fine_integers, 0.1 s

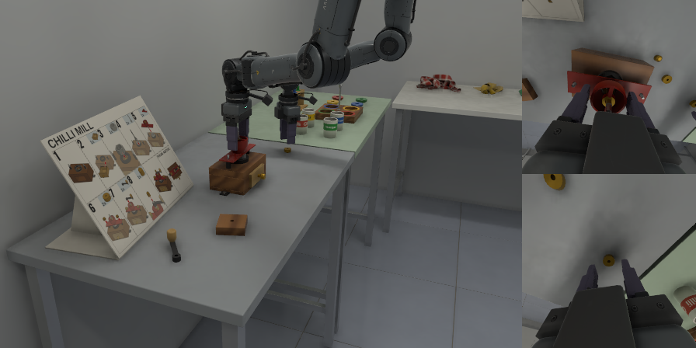R 380 -295 53, 0 0 -100, 73 -68 0, 46. L 416 13 128, 1 0 -100, 4 -100 0, 67. Base. Camera -202 1199 581, 38 -84 -38, -91 -42 0
38014,-29488,5339,28809,12489,-13,4562,41607,1304,12809,-31371,-655,-84,6705,0,0,0

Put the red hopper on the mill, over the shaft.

38015,-29492,5342,28809,12489,-13,4562,41591,1303,12822,-31365,-657,-82,7160,1,1,3
